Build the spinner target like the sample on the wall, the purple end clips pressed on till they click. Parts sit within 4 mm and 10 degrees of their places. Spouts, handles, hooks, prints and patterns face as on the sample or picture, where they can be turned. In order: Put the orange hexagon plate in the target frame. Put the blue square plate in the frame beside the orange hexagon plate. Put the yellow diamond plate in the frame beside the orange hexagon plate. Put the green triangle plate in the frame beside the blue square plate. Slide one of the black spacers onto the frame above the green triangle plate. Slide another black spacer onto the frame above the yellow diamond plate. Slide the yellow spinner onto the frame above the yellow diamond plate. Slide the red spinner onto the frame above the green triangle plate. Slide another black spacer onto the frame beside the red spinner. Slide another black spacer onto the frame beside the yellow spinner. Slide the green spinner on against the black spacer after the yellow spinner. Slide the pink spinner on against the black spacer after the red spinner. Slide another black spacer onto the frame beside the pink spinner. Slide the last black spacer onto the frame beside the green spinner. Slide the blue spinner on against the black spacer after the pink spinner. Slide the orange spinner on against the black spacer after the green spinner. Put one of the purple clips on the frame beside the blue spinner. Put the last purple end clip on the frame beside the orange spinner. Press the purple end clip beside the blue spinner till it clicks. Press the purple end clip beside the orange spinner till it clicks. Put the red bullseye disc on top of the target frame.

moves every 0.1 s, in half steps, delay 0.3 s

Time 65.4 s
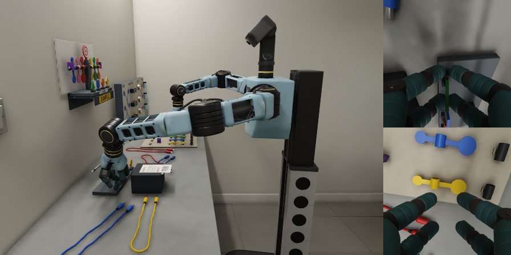C514 R478596612500600500598500518021t519482631i519518631m481518631r481482631e544528649 L429607469486593533401484505003t519510631i519490631m481493630r481507630e509540429

L500502498499502494500
L498502498500502492500
L498504498497502488500
L496506501493502485500
L502500500500500502500
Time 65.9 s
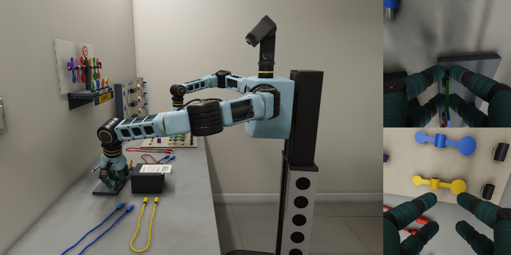C514 R478596612500600500598500518021t519482631i519518631m481518631r481482631e544528649 L428607469489594533401487506003t519510631i519490631m481493630r481507630e507541431

hold
hold
hold
hold
hold
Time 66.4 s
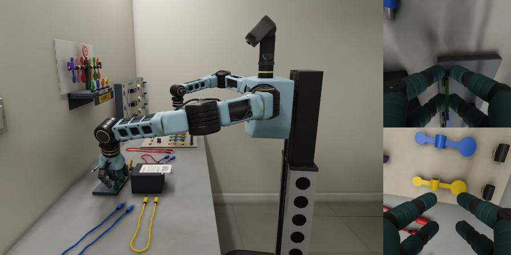C514 R478596612500600500598500518021t519482631i519518631m481518631r481482631e544528649 L428607469491594533401488506003t519510631i519490631m481493630r481507630e507541432

L502498502
L504496501498498502500
L504496501499498504500
L505494503499498506500
hold
